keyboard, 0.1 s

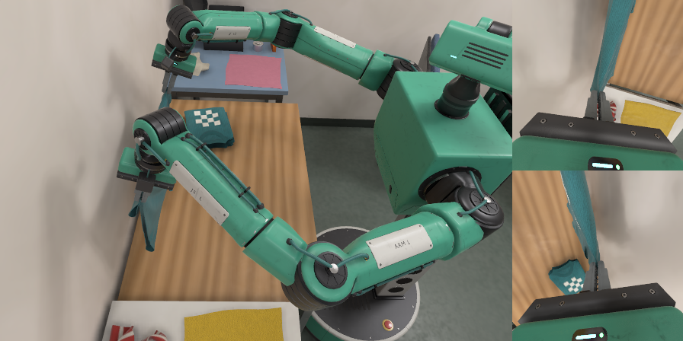R -230 624 838, -34 94 -1, -94 -34 -2, 3. L -221 623 448, -34 94 -1, 94 34 0, 4. Base. Camera 999, 4 76 65, 100 -5 0

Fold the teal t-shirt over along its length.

R> d9 f7 x3 L> d10 f5 x4
